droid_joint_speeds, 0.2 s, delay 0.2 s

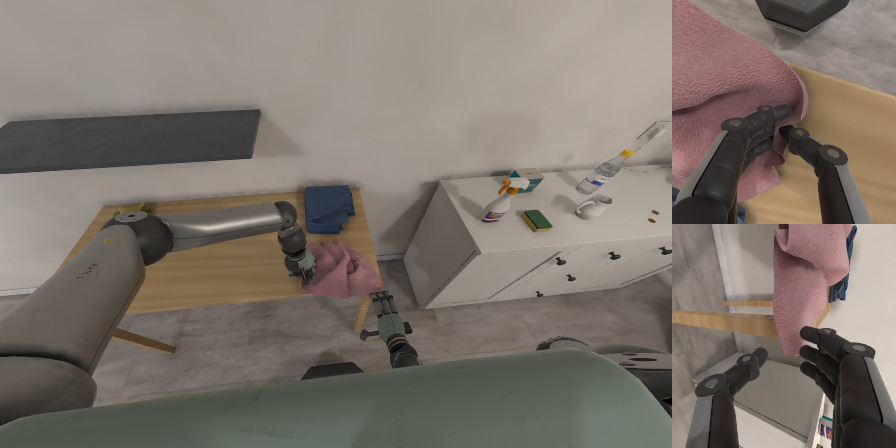R joints 13 41 -106 101 81 -28 36, 369 -179 4, 90 7 -44, 44 4 90, 35, tips 0 -27 145, 23 26 147, 0 25 146, -23 26 146. L joints 69 19 -102 82 -67 -16 73, 491 71 19, 0 -2 -100, -20 98 -2, 3, tips 0 3 144, 23 -2 145, 0 -17 146, -23 -20 144. Torso joints 827. Base. Head -6 52. Camera 127 -9 766, 61 -6 -79, -10 -99 0

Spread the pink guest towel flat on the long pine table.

[-0.06, 0.00, 0.24, -0.02, -0.19, 0.02, 0.01, 0.72, 0.000, 0.000, 0.000, 0.000, 0.000, 0.000, 0.000, 0.000, 0.000, 0.000, 0.000, 0.000, 0.00, 0.00, 0.00, 0.00, 0.01, 0.00, -0.01, 1.00, 0.000, 0.000, 0.000, 0.000, 0.000, 0.000, 0.000, 0.000, 0.000, 0.000, 0.000, 0.000, 0.002, 0.000, 0.000, 0.00, 0.00, 0.00]
